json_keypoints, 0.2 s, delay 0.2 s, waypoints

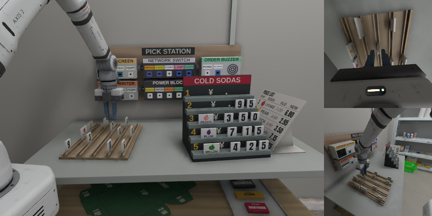R 621 -55 81, 0 0 -100, 8 -100 0, 19. Camera -226 -404 337, 96 15 -24, 15 -99 -1
{"arm": {"points": [620.9, -54.4, 201.5, 619.2, -35.3, 81.4, 622.4, -74.4, 81.6]}}

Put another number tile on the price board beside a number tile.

{"arm": {"points": [621.0, -55.8, 173.4, 619.4, -36.7, 53.3, 622.5, -75.7, 53.4]}}
